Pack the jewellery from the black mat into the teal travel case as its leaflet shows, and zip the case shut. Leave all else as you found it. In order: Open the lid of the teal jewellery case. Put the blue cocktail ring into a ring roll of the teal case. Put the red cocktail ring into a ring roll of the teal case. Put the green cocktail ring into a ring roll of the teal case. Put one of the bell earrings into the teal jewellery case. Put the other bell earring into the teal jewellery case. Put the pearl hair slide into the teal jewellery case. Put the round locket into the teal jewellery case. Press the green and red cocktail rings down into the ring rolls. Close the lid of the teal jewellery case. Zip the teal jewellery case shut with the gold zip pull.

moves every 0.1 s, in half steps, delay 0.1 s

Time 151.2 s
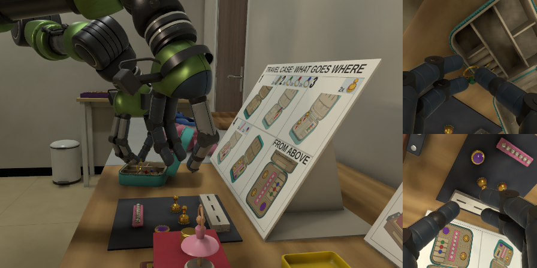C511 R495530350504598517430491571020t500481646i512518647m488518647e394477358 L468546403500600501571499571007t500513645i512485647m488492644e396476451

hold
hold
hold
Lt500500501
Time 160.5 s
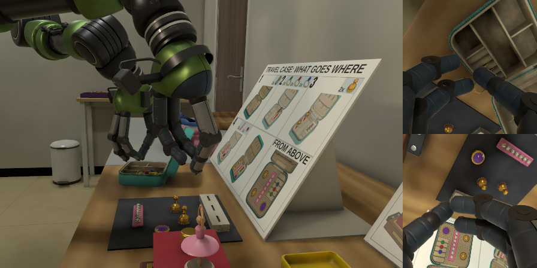C511 R495530350504598517430491571000t500475646i512491634m488490634e394477358 L468544404500600501571499571005t500512645i512482647m488498643e395477452

Ri500495496m500495496 L495452567494510503500
Ri500495496m500495496 L500452593492516503500
R495500509500498498500i500495496m500495496 L505458614491520505500
R488502520502494498500i500495496m500495496 L509464628488524504500
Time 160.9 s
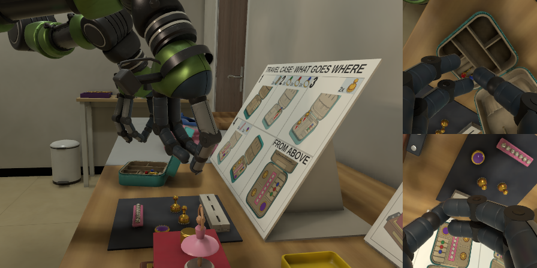C511 R495530350504598517430491571000t500475646i512485630m488485630e394477358 L468536416498600497575503566005t500512645i512482647m488498643e390479459

R475506540503488494500i500496496m500496496 L515470629486526504500
R462508562507482491500 L526476622486528504500
R449512584509476489500i500498498m500499498 L547482599487528506500
R440516599510472487500i500499498m500499498 L574488573487530506500
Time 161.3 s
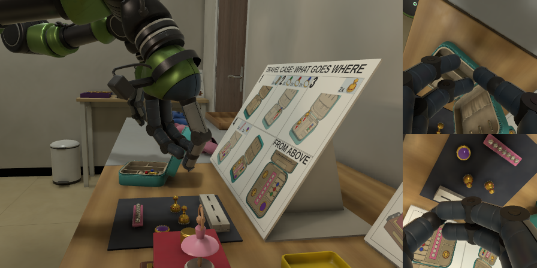C511 R490532359507598520423492563000t500475646i512481626m488481626e386479359 L473531439493599488585512551005t500512645i512482647m488498643e381480468

R436518607512468484500i500499498m500499498 L601494549486530504500
R436518609514466484500m500499498 L621498530486532504500
R439520605514468486500i500499498m500499498 L628502519486530504500
R448524598513474488500m500499498 L623502512486530504500
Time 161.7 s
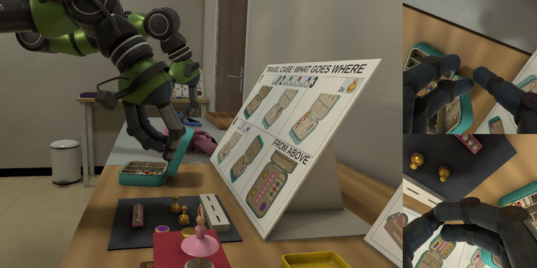C511 R480535378511595528412496547000t500475646i512480624m488480624e372480360 L492531445486597482592519533005t500512645i512482647m488498643e398478466

R461528586509480491500i500499498m500499498 L604500510486524504500
R477534574505488493500i500500498m500499498 L578498508490518501500
R490536560503494496500i500500498 L547498506494512501500
R498536549i500500498m500500498 L522498501
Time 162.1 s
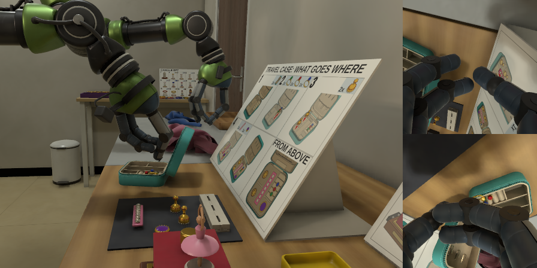C511 R475541392512594533408499539000t500475646i512479621m488479622e369480359 L507531446481596478595523520005t500512645i512482647m488498643e415472465

R501530538502498500500i500499498
R503522526i500499498m500500498
R502514516i500499498m500499498
Ri500499498m500499498
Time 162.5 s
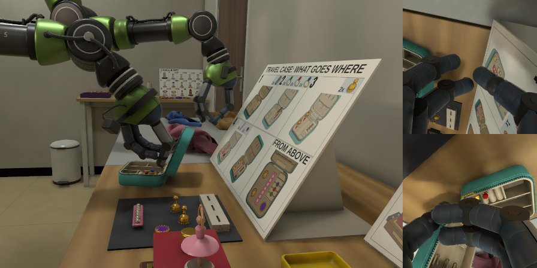C511 R476545397512594533407498538000t500474646i512479620m488479620e371480360 L508531447481596477595523519005t500512645i512482647m488498643e416472465

Ri500499498m500499498
Ri500499498m500499498
Ri500499498m500499498
Ri500500498m500499498
Ri500500498m500500498
Ri500500498m500500498
Ri500500498m500500498
R498500498i500499498m500500498
Ri500500498m500500498
Ri500500498m500500498
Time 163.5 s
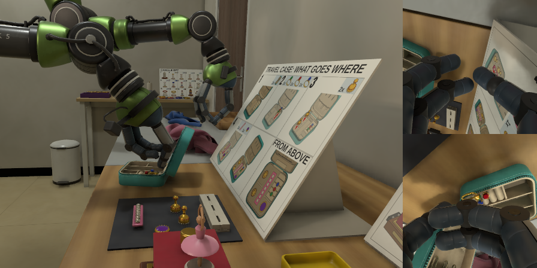C511 R476546397512593534407498538000t500474646i512478615m488478615e371480360 L508531446481596477595523519005t500512645i512482647m488498643e416472465

Ri500500498m500500498
Ri500500498m500500498
Ri500500498m500500498
Rt500501500i500519521m500519521
R500498498503502504500t500498500i500540532m500540532
R501496496505504509500i500539529m500539529
R503496490510506517500t500498500i500529515m500529515
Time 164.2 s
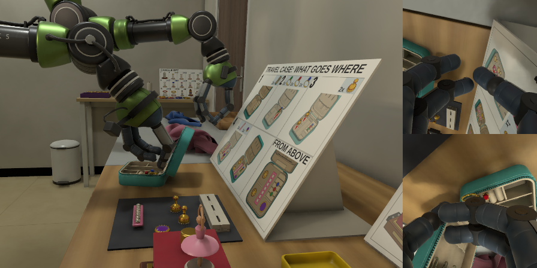C511 R476546397512593534408498538000t500475646i512491629m488491629e371480360 L508531446481596477595523519005t500512645i512482647m488498643e416472465

R506496485515508524500i500520507m500520507
R508496481520510530500
R508496481522510531500
R508496481523510533500m500503501
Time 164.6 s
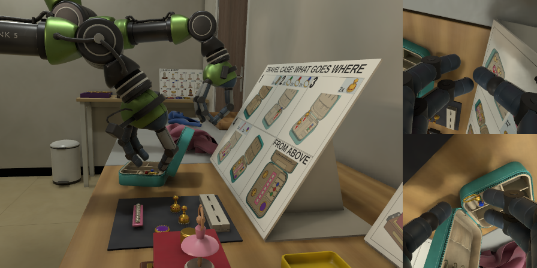C511 R477545395500590543411480542035t500473646i512524646m488525646e378480361 L508531446481596477595523519005t500512645i512482647m488498643e416472465

R508496481523510533500i500501500
R508498483521512534500
R506500485521512534500
R503506492520510532500
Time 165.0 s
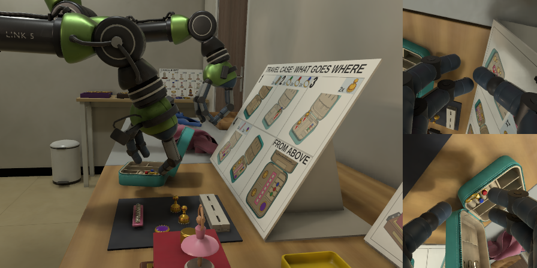C511 R478545392486582555421457543036t500473646i512526646m488526647e388478361 L508531446481596478595523519005t500512645i512482647m488498643e416472465

R500512498520510528500
R498514502515508522500
R497512504510506517500
hold
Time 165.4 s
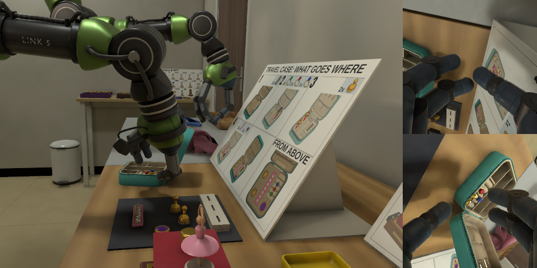C511 R478547392477573564430442542036t500473646i512526646m488526647e394477360 L508531446481596478595523519005t500512645i512482647m488498643e415472465

hold
hold
hold
Rt500504501i500503500m500497501
hold
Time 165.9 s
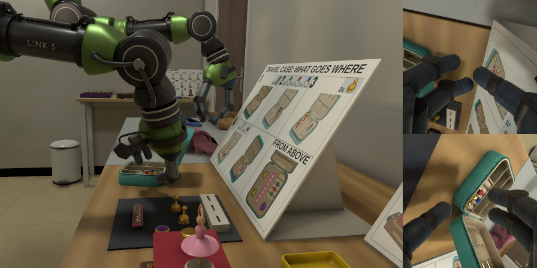C511 R478548392475571566433438541036t500473646i512526646m488526647e396476360 L508531446481596478595523519005t500512645i512482647m488498643e415472465

Rt500504501i500503500
Rt500506500m500497501
Rt500506499m500496500
Rt500506499m500496500
Rt500506499m500495499
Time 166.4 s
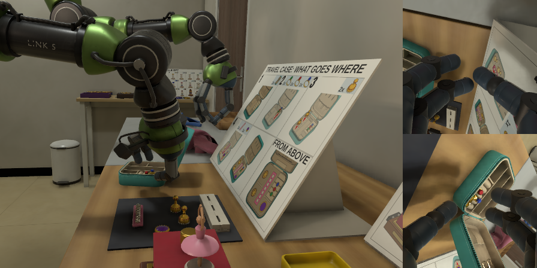C511 R478548392475571566433438541029t500480646i512529647m488522648e396476360 L508531446481596478595523519005t500512645i512482647m488498643e415472465

Rm500495499
Rm500495499
Rm500496500
Rt500501500m500496500
Rm500496499
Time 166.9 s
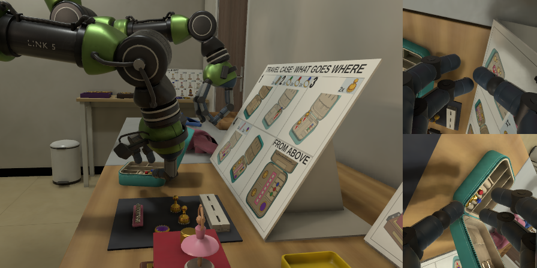C511 R478548392475571566433438541019t500486645i512529647m488514647e396476360 L508531446481596478595523519005t500512645i512482647m488498643e415472465

Rm500496499
hold
R498502500
R499504504
R497508508
R493512511
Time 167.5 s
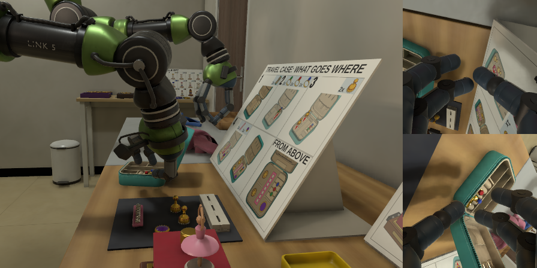C511 R478548392475571566433438541017t500486645i512529647m488511646e396476360 L508531446481596478595523519005t500512645i512482647m488498643e415472465

R492514513
R492514513
R493510511
R495508509
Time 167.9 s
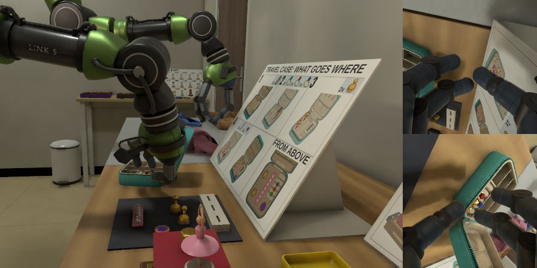C511 R477551395475571566433438541017t500486645i512529647m488511646e396476361 L508531446481596478595523519005t500512645i512482647m488498643e415472465

R495506507
R497506506
hold
hold
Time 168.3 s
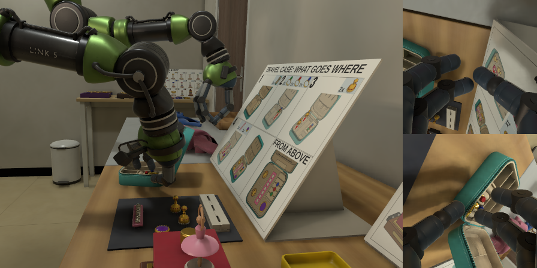C511 R477552396475571566433438541017t500486645i512529647m488511646e396476361 L508531446481596478595523519005t500512645i512482647m488498643e415472465

R498498500
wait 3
Rt500504500m500493497
hold
Rt500504500
Rm500494497
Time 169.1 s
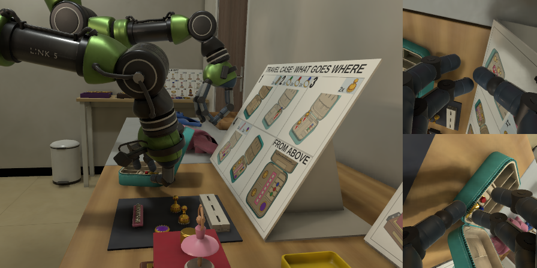C511 R477552396475571566433438541011t500489645i512529647m488506644e396476361 L508531446481596478595523519005t500512645i512482647m488498643e415472465

hold
hold
hold
hold
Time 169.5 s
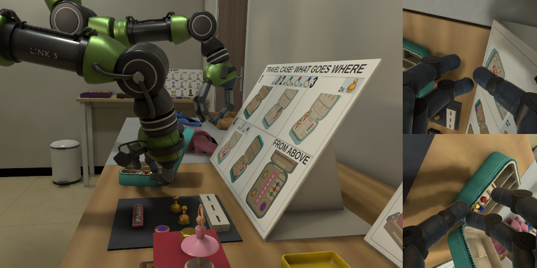C511 R477552396475571566433438541008t500490646i512529647m488502642e396476361 L508531446481596478595523519005t500512645i512482647m488498643e415472465

hold
hold
Rt500497500m500506503
hold
Rm500506503
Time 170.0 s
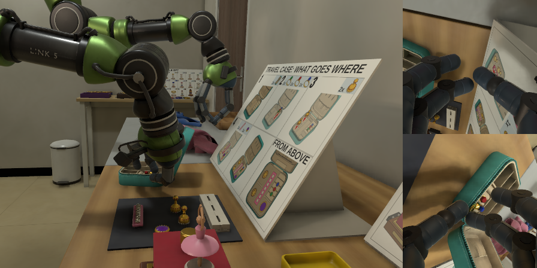C511 R477552396475571566433438541011t500488646i512529647m488505644e396476361 L508531446481596478595523519005t500512645i512482647m488498643e415472465

Rt500499500m500506502
Rm500505502
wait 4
R498502502
R497504504
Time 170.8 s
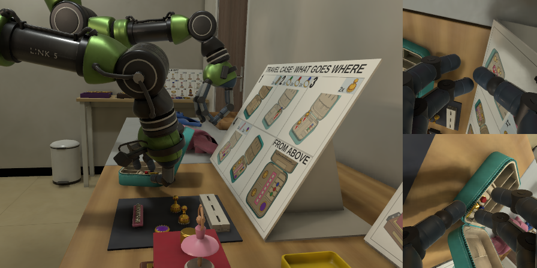C511 R477552396475571566433438541015t500487646i512529647m488511646e396476361 L508531446481596478595523519005t500512645i512482647m488498643e415472465

R497504504
hold
hold
hold
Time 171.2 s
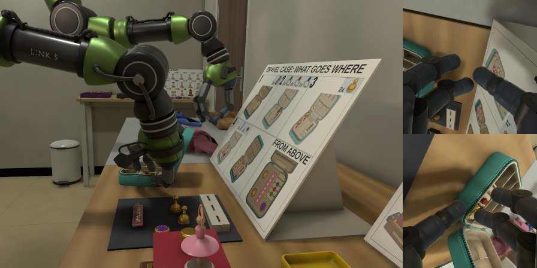C511 R477553397475571566433438541015t500487646i512529647m488511646e396476361 L508531446481596477595523519005t500512645i512482647m488498643e415472465

Rt500508497m500497500
hold
hold
Rt500506498
hold
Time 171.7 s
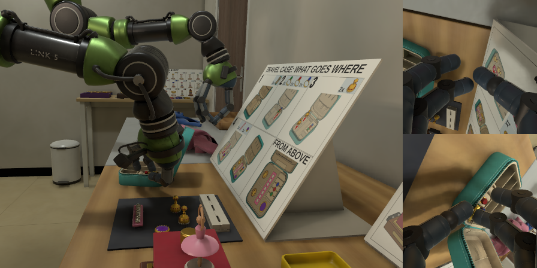C511 R477553397475571566433438541006t500495643i512529647m488509646e396476361 L508531446481596478595523519005t500512645i512482647m488498643e415472465

hold
Rt500503499m500499500
Rt500501500
hold
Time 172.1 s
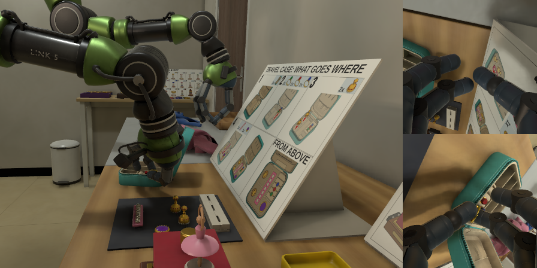C511 R477553397475571566433438541003t500499642i512529647m488509647e396476361 L508531446481596478595523519005t500512645i512482647m488498643e415472465

Rm500498500
Rt500499500
Rm500498500
Rm500498499
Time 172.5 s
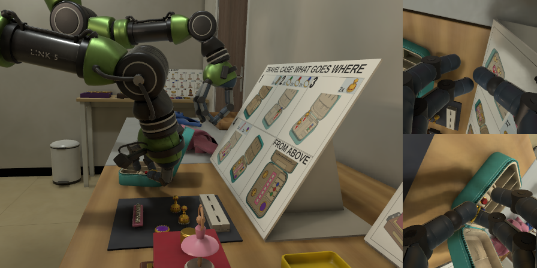C511 R477553397475571566433438541003t500498642i512529647m488508647e396476361 L508531446481596478595523519005t500512645i512482647m488498643e415472465

hold
Rt500501500m500499499
R498496500t500502500m500500499
R498492500m500502500
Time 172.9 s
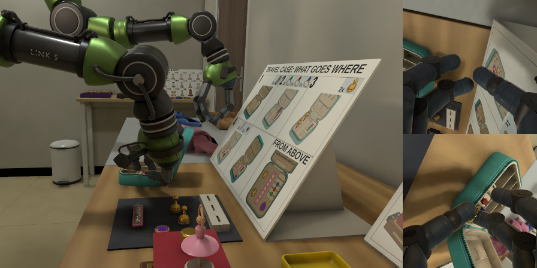C511 R477553397475571566433438541003t500498642i512529647m488507646e396476361 L508531446481596478595523519005t500512645i512482647m488498643e415472465

R498490500t500503499m500503500
R498486498m500503501
R497482496t500500499m500501500
R495476495t500499500m500499500
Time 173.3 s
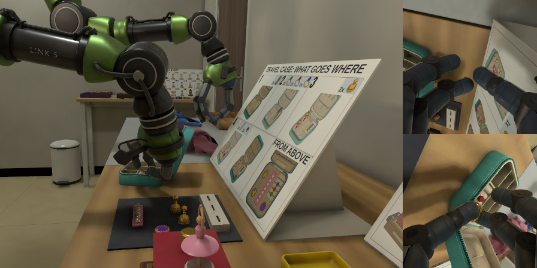C511 R477551397475571566433438541002t500500641i512529647m488510647e395476361 L508531446481596477595523519005t500512645i512482647m488498643e415472465

R495476495
R495482495
Rm500499500
Rt500499500
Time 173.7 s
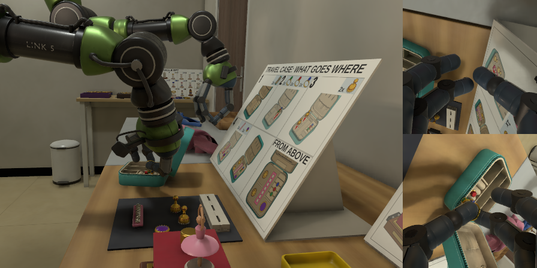C511 R476548396475571566433438542003t500499642i512529647m488509646e394477361 L508531446481596477595523519005t500512645i512482647m488498643e415472465

hold
hold
R496498499496504501500
R494498497492510501500
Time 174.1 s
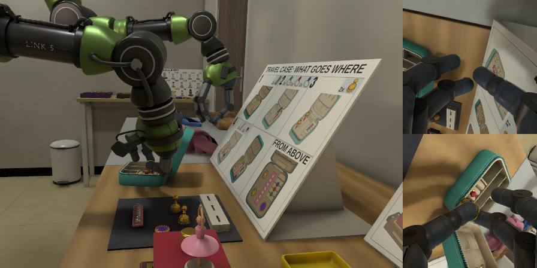C511 R476548396475571566434438542003t500498642i512529647m488508646e394477361 L508531446481596478595523519005t500512645i512482647m488498643e415472465

R489496493486516502500
R485496492482522502500
R483494490478526503500
R478496489474530503500
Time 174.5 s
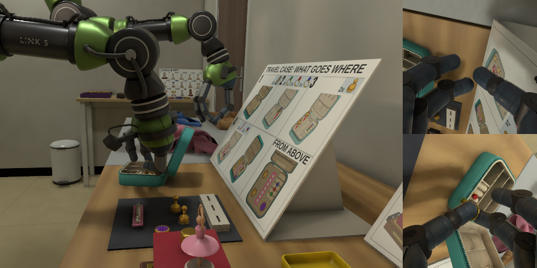C511 R474547394482577561440442555003t500498642i512529647m488508646e389478361 L508531446481596478595523519005t500512645i512482647m488498643e415472465

R480494488472530504500
R480496487472532504500
R482496486472532502500
R478498487472532502500
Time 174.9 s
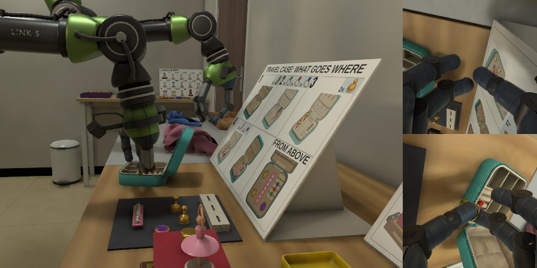C511 R471547392491586550454452574003t500498642i512529647m488508646e384479362 L508531446481596477595523519005t500512645i512482647m488498643e416472465

R479498491472530504500
R479500491472532504500
R477502491472532504500
R477504491474532503500
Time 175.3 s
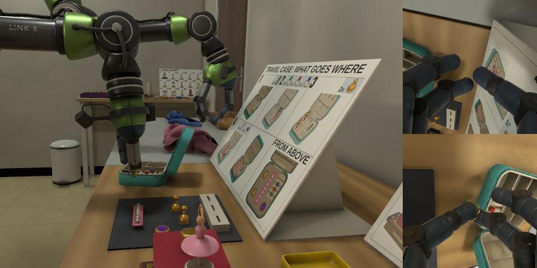C511 R468547390497593536470465589003t500498642i512529647m488508646e381479363 L508531446481596478595523519005t500512645i512482647m488498643e416472465

R477504493474530503500
R477506493472530504500
R477506493472532504500
R477506493472532504500
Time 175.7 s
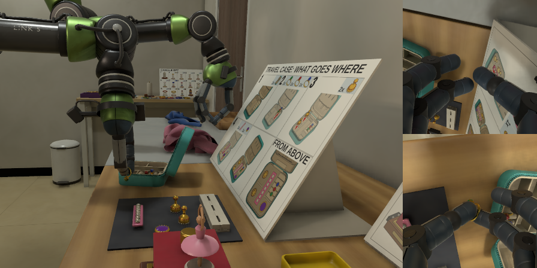C511 R464549388501598521489479597003t500498642i512529647m488508646e381479364 L508531446481596478595523519005t500512645i512482647m488498643e416472465

R477506493472532504500
R477506493474530503500
R481508494478526505500
R485510494482520504500
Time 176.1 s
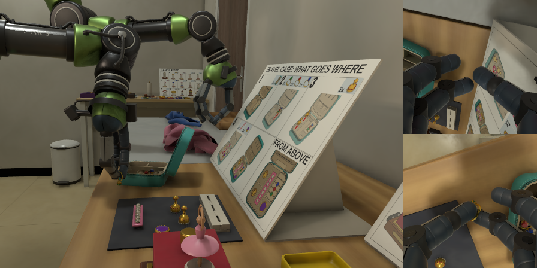C511 R461550387501600507505493600003t500498642i512529647m488508646e383479365 L508531446481596478595523519005t500512645i512482647m488498643e416472465

R490514497488514502500
R492514497492508501500
R496512499
hold
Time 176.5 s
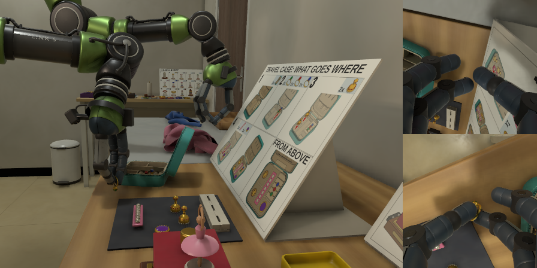C511 R459552386500600500513500599003t500498642i512529647m488508646e385478367 L508531446481596477595523519005t500512645i512482647m488498643e416472465

R498504500
hold
hold
hold
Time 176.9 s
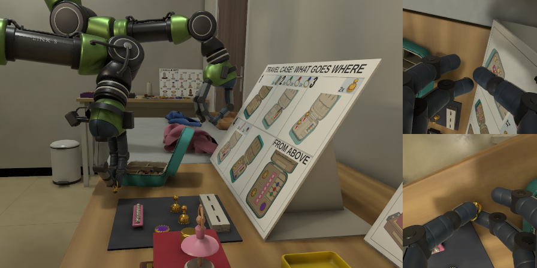C511 R459553386500600500513500599003t500498642i512529647m488508646e385478367 L508531446481596477595523519005t500512645i512482647m488498643e416472465

R498500500
R498502500
R498506500
R500510500
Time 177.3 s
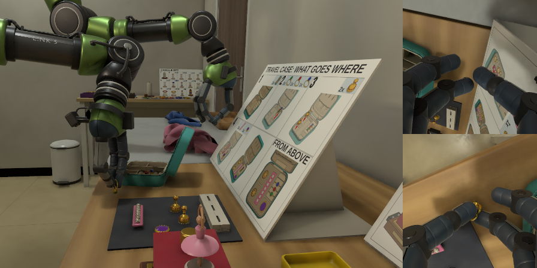C511 R459554386500600500513500599003t500498642i512529647m488508646e386478367 L508531446481596477595523519005t500512645i512482647m488498643e416472465

R502510502
R506508501
R508504503
R509504505
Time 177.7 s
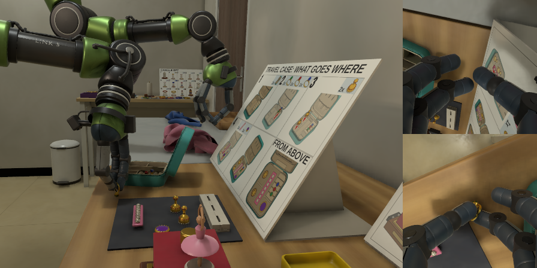C511 R460555386500600500513500599003t500498642i512529647m488508646e387478368 L508531446481596477595523519005t500512645i512482647m488498643e416472465

R511504507
R511502507
R511502507
R509502505
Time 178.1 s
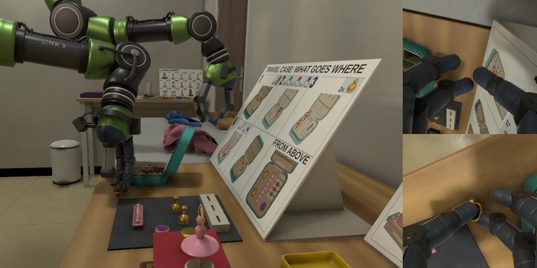C511 R462556387500600500513500599004t500498642i512529647m488508646e389478369 L508531446481596477595523519005t500512645i512482647m488498643e416472465

R506502503
R504502501
R502500502
hold
